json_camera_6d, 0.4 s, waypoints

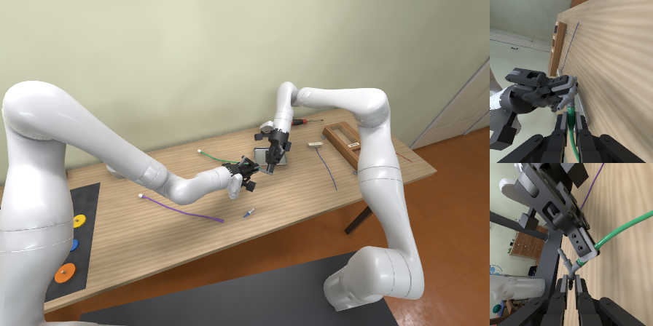R 99 18 776, -27 96 -11, -30 2 95, 10. L 34 22 770, 70 -18 69, -22 87 44, 10. Camera 702, 0 -65 -76
{"right": {"position": [0.099, 0.018, 0.776], "rotation": [-0.915, -0.286, -0.286, -0.304, 0.022, 0.952], "gripper": 0.010}, "left": {"position": [0.034, 0.022, 0.770], "rotation": [0.677, 0.459, -0.575, -0.215, 0.871, 0.442], "gripper": 0.010}}

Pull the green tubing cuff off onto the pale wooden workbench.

{"right": {"position": [0.104, 0.018, 0.770], "rotation": [-0.956, -0.151, -0.250, -0.233, -0.121, 0.965], "gripper": 0.000}, "left": {"position": [0.024, 0.012, 0.774], "rotation": [0.712, 0.403, -0.575, -0.307, 0.915, 0.260], "gripper": 0.000}}
